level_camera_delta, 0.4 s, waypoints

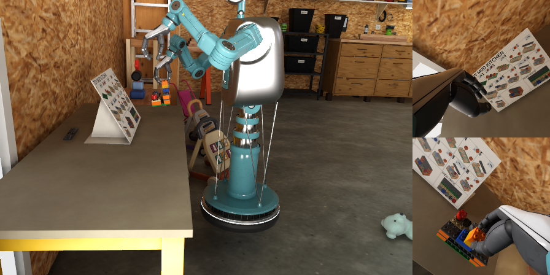R -215 314 1937, 17 98 1, -98 17 -9, 26, tips 15 26 124, 21 67 125, 4 67 125. L -217 147 1532, 0 100 0, 99 0 17, 20, tips 15 -30 124, 21 -64 125, 4 -65 126. Base. Camera 1223, 1 31 95, 100 -5 0

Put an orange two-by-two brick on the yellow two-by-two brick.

R497524497498500508485t502527491i499481494m501490496 L500500500t500500500i500500500m500500500 B500500500
